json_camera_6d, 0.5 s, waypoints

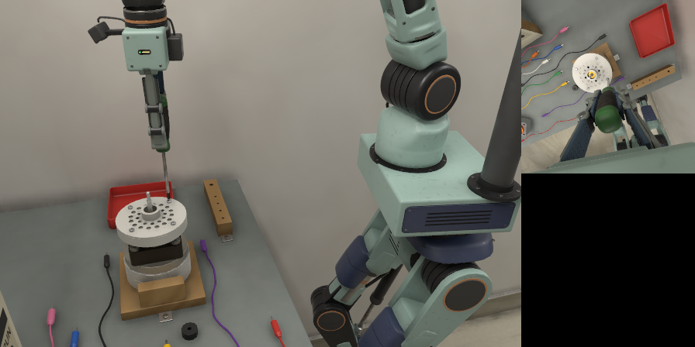R -173 -70 804, 0 87 50, -7 -50 86, 26. Base. Camera 642, 0 -86 -51
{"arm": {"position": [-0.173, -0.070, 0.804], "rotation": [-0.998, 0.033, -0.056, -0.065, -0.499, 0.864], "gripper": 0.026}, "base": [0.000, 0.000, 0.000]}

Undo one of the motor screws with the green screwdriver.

{"arm": {"position": [-0.172, -0.070, 0.806], "rotation": [-0.492, -0.431, 0.757, 0.871, -0.249, 0.424], "gripper": 0.000}, "base": [0.000, 0.000, 0.000]}
